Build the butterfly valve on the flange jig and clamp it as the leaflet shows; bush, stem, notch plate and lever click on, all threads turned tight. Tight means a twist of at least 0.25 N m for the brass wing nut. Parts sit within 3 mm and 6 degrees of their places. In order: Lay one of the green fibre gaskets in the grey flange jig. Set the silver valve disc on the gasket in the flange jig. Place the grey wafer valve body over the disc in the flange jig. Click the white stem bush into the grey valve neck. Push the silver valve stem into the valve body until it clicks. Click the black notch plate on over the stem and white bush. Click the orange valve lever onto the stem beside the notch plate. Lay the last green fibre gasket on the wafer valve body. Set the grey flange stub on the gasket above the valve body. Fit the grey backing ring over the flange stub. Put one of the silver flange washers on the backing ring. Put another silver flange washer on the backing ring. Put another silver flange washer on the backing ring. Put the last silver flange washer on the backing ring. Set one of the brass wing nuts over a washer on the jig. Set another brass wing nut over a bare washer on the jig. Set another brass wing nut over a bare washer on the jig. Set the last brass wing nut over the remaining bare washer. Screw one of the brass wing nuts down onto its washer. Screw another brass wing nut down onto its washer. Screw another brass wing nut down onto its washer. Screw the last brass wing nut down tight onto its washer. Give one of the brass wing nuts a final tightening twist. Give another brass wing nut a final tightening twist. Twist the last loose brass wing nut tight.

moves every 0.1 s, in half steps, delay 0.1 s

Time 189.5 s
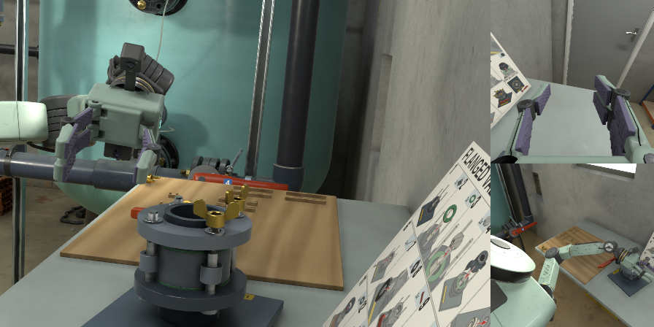C512 R469535416501528404401487495065e426548547

R492528634525494525500e435474568
R492528634527494524500e435472560
R494528633527492526500e437468551
R494528633527490526500e437468545
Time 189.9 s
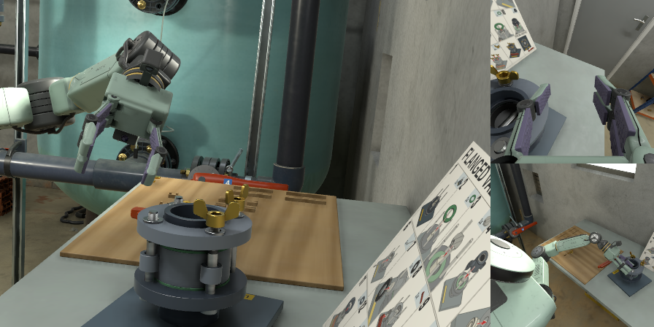C512 R468541445500545411405471486065e412543562

R495528635529490524500e439464538
R492526634528490522500e440468534
R493528638528488522500e441468529
R493528638529486524500e448464521
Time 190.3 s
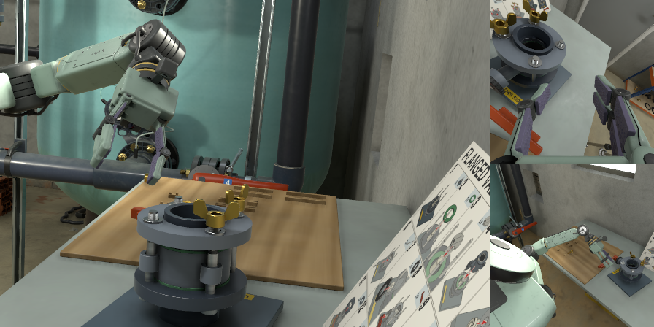C512 R466547474498561421413460471065e398536571

R494528633528486522500e452464516
R495528635528486520500e459462510
R495526635528484520500
R494526633528484520500
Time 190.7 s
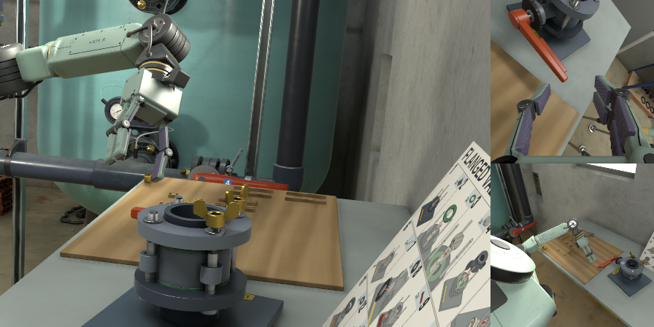C512 R465553503495575434424454454065e387530575

R493528638529482517500e472468503
R493528638529482517500e475468500
R494528640531480517500e481468497
R495528635531480515500e486474495
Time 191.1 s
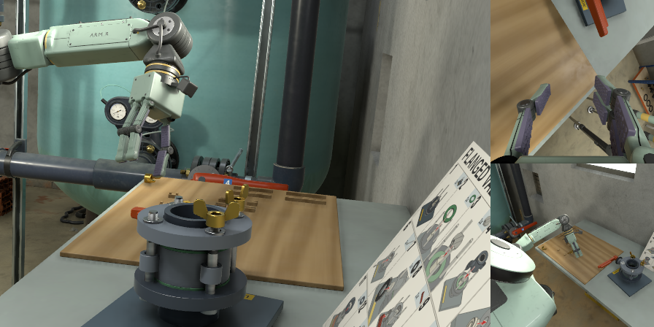C512 R464559532493585449437456436065e381524576

R494528640530480513500e491478496
R494528640530480513500e497482495
R493528638532478511500e503484495
R495528637532478511500e506488492
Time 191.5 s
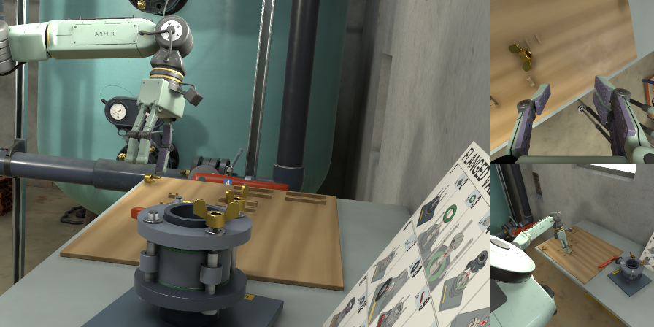C512 R462565561490594466452466419065e379519576

R495526637529478509500e513492493
R496526639531478507500e519496493
R494526640533478506500e523502494
R494526633531480507500e527508491
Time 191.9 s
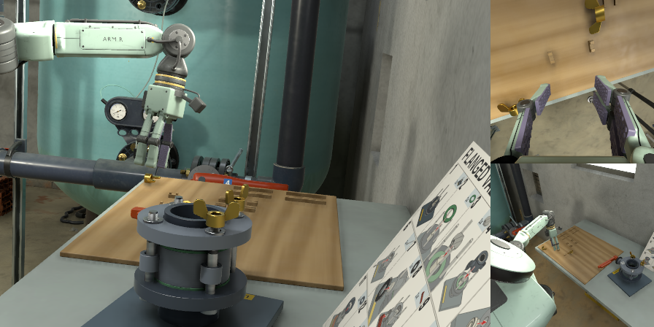C512 R461570590488598484468481407065e381518574

R495524621528480503500
R497520596523484502500
R500522566517490502500
R502524532510496499500
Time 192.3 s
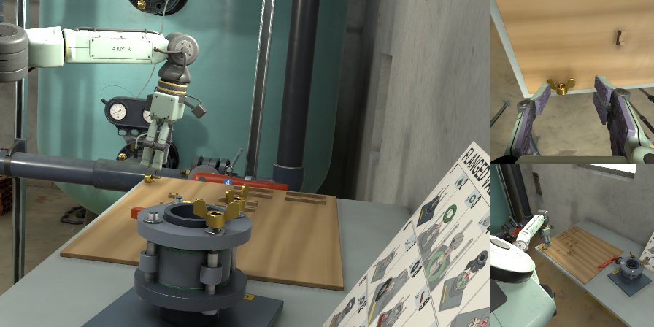C512 R460575614486599500482497402065e388522573

R501518514
hold
hold
hold
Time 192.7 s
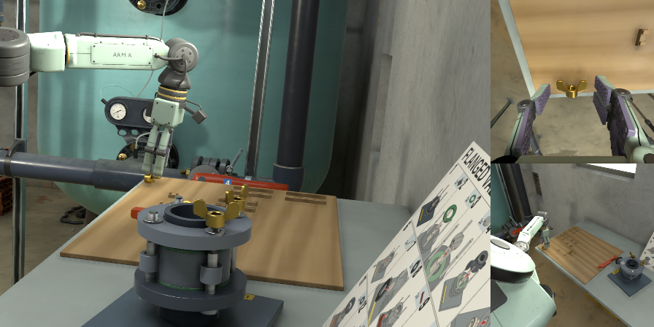C512 R460578616487599502482500402065e388523573

R502516500
R502532501500498502500
R502536501
R502526500
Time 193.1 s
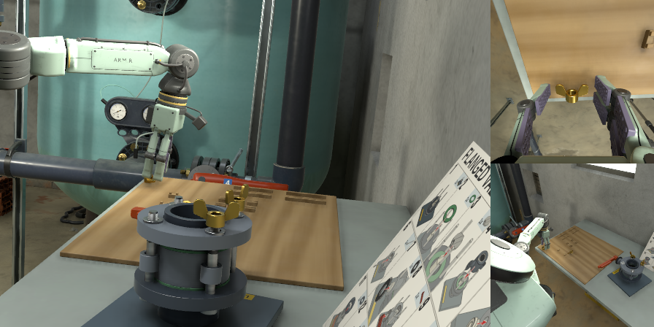C512 R460582616486599502483500401065e388524574

R502514500
R500504500
hold
R500498500500500498480
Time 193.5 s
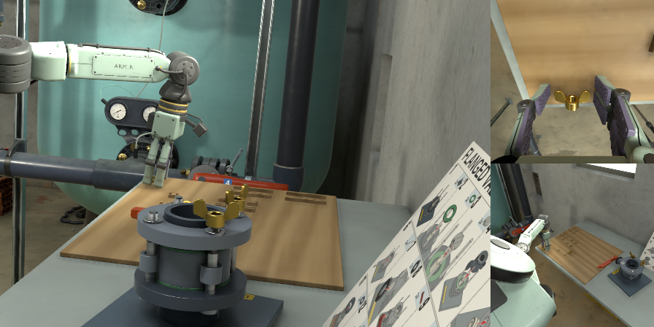C512 R460585616486599502483500401065e388526574

hold
R500500500
hold
hold
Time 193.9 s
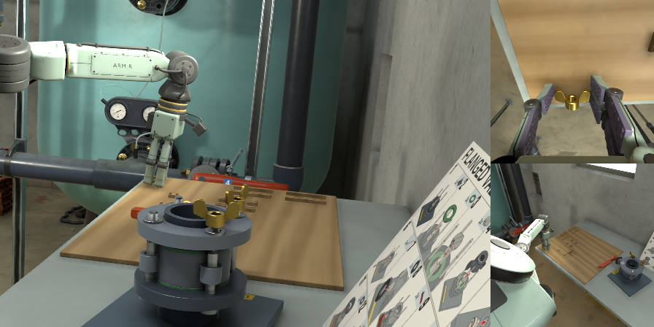C512 R460584616487599502483500401052e388526574

hold
hold
R500500500500500500490
hold
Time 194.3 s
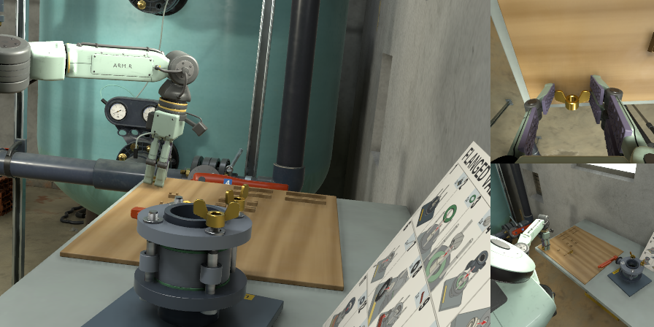C512 R460584616487599502483500401052e388526574

hold
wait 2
R500484494e499486496
R502470483496502499500e499478494
R507466455487508497500
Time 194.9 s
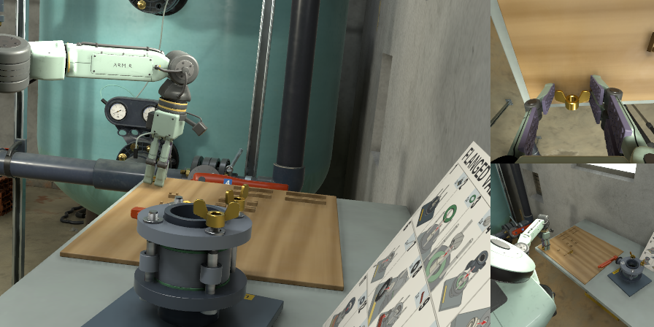C512 R460583615487599502483500401052e387525574

R511472423478516493500
R517474397470522489500
R518472382466524486500e473498509
R520470373463524485500e482502509
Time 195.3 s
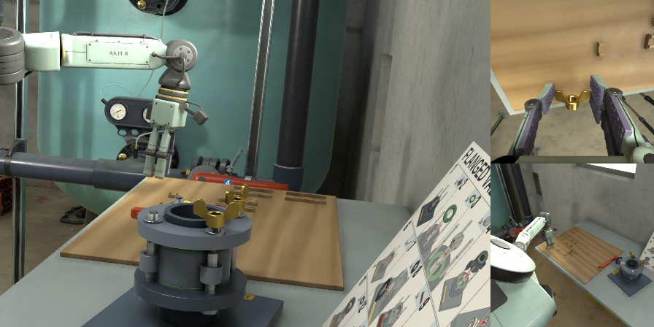C512 R463577600491599489473487405052e384523575

R521468371463524485500e481508507
R521468369464524480500
R521470369464524478500
R521470371464524478500e492532510
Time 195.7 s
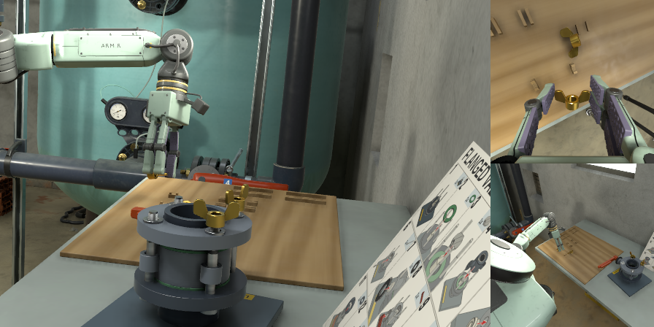C512 R467570570500593463451468419052e379526577

R520470375466522478500e498532509
R521468371465522474500e498538509
R521468369466522471500e502546508
R519468371466520471500e510552506
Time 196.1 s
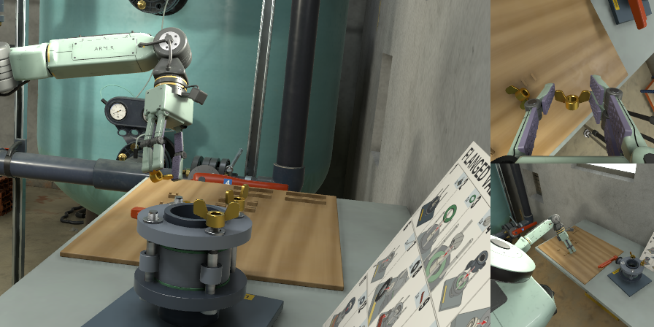C512 R471564546506582444435461435052e379530579

R522468373468518471500e515552502
R522468373467516469500e518554499
R521468371467516467500e524560496
R520468373469514467500
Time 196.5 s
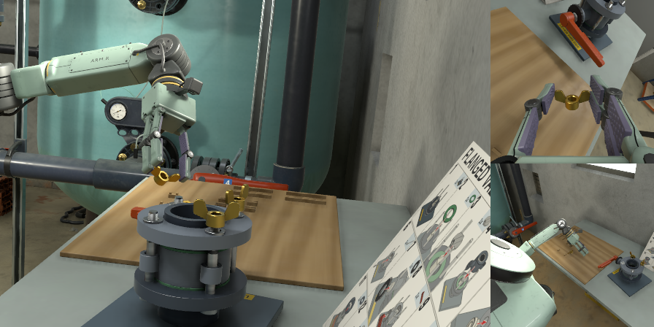C512 R476557515514563424418464456052e383544579

R521466371469512467500
R521466371468512465500e539564482
R522468375470510464500
R520468375470506464500
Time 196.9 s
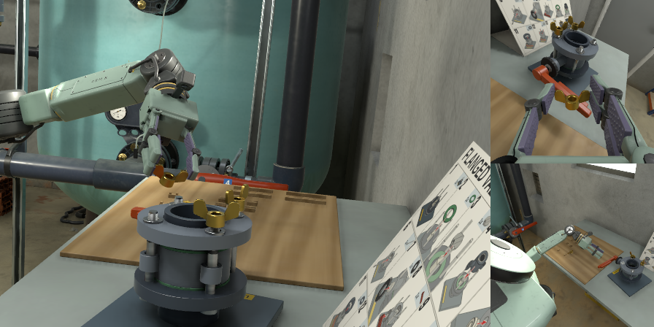C512 R480550488518541411407479471052e391556575

R519470380471506466500
R516474399476504469500
R513482422482502476500e532540471
R508496451488500485500
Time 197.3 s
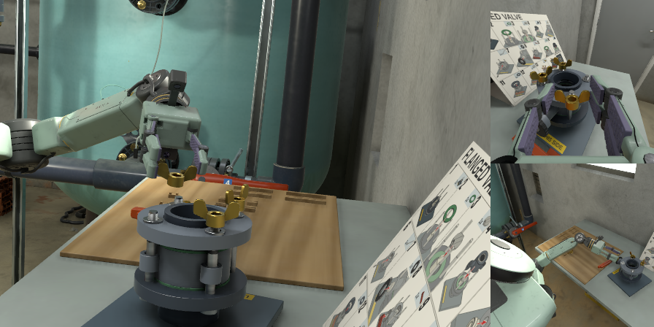C512 R483544467521521405403494477052e399566569

R506510474492500494500
R504512491497500497500
hold
hold
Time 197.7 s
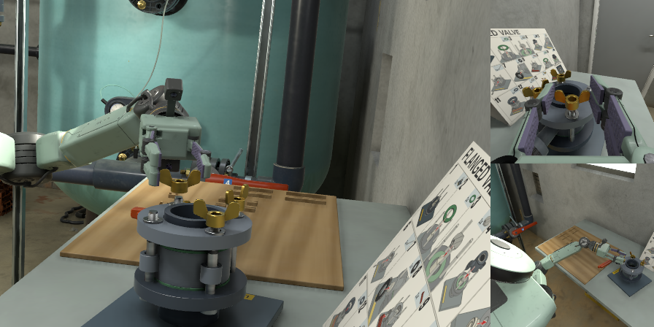C512 R484545460522514403403500478052e402571566

hold
R500506498
R498510499500498502500
R498512500
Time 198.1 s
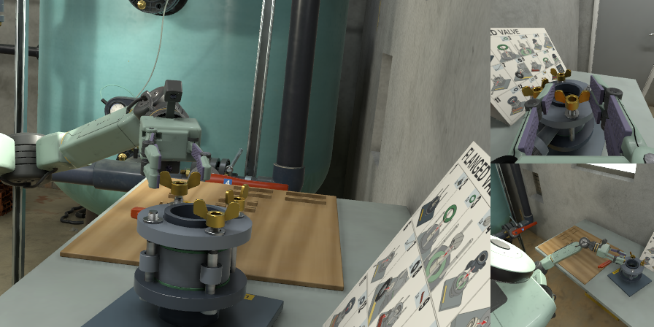C512 R484546460522514404403500478052e402571566

R500512502
hold
R500506498
hold
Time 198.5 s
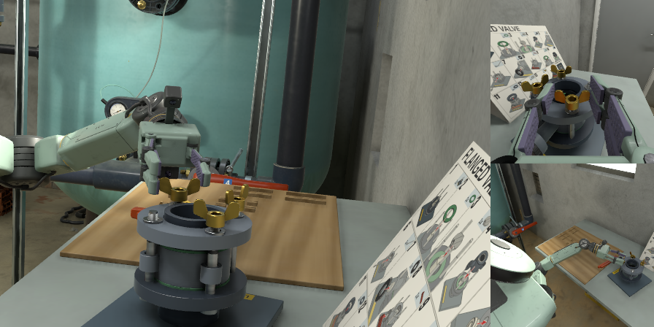C512 R484547460523514404403499477052e401572566

hold
R500500500
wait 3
R500500500500500500510
hold
hold
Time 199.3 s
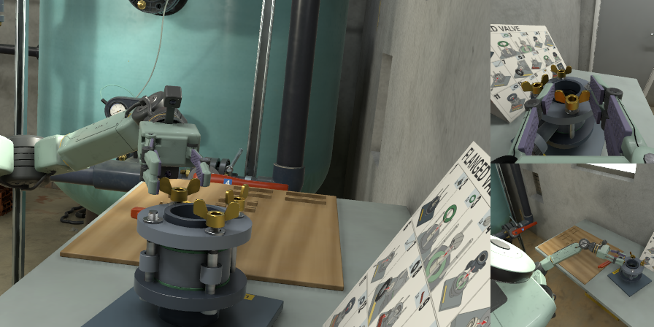C512 R484547460523514404403499477053e401572566

hold
hold
hold
R499478502
R498456509503500503500
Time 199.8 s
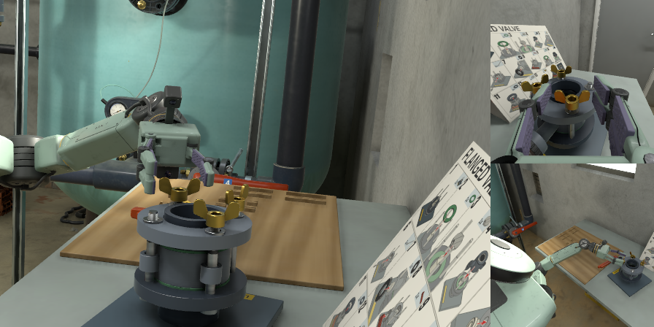C512 R484547460523514404403499477062e401572566

R499450527505500511500
R498462550509498520460
R498492581514496532500e476440527
R498522606517494541500e464444530
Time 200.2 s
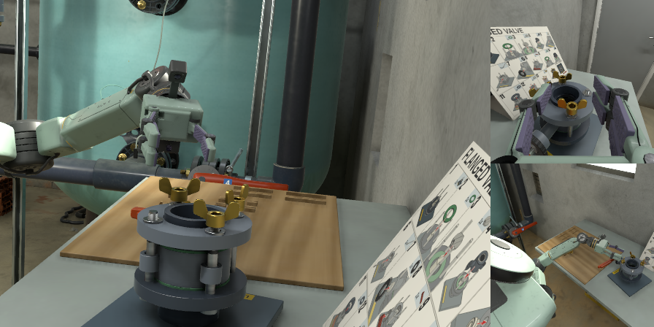C512 R484539466522520404403493476062e401563569

R499542618518492547500e460446529
R498548622520490548500
R496550625523488550500
R496548625524486547500
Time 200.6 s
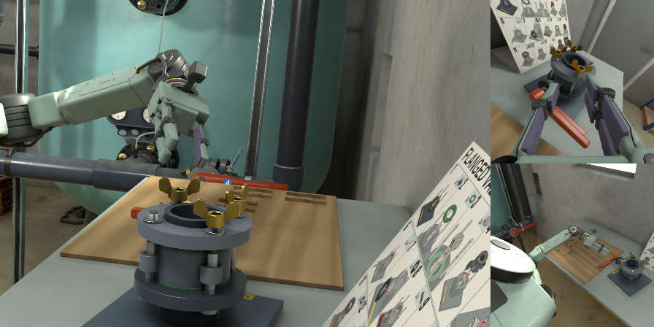C512 R484547493517541411414462466030e391549576

R497550627526482547500e481440507
R496550625526480545500e490442502
R498550622526480545500e501450496
R498552624527478543500e508454492
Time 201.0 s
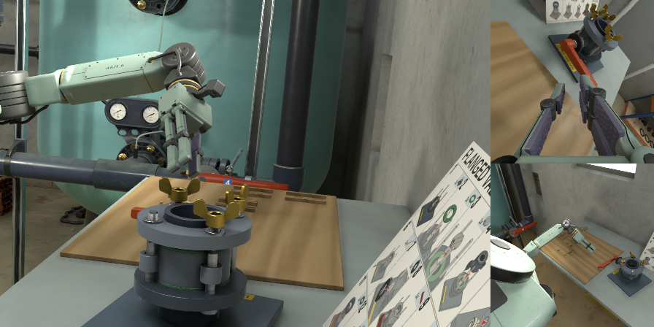C512 R483556517512559420433446450022e388541577

R498552624529476542500e511458487
R497550627529474540500e521464484
R498548622528474538500e528472481
R497548620530472536500e534478479
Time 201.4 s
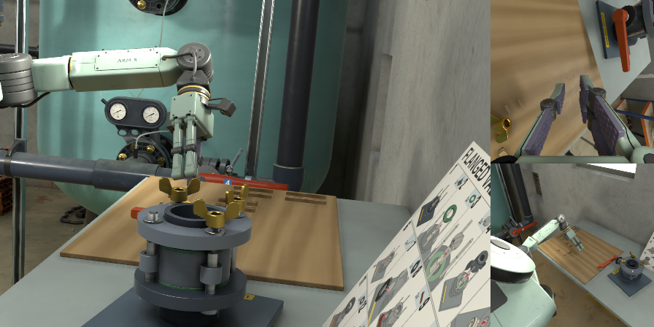C512 R482566543504575434461440430022e391533574

R499544601528476528500e534486479
R498536581522480523500
R499530546516488515500
R501528518510494508500
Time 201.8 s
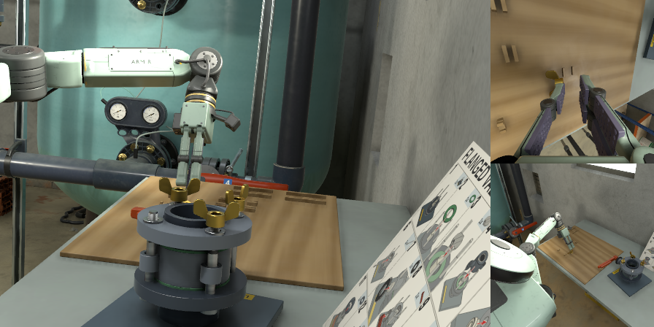C512 R481574565497586448488448415022e397530570

R500520502
hold
hold
R502500500
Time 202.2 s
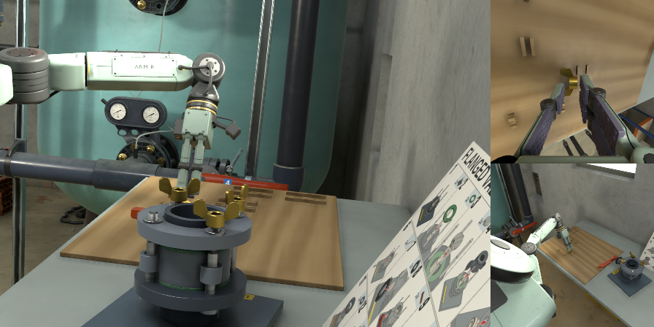C512 R481578568495588452492452413022e398530570

hold
hold
R499514490
R499526482500498500500
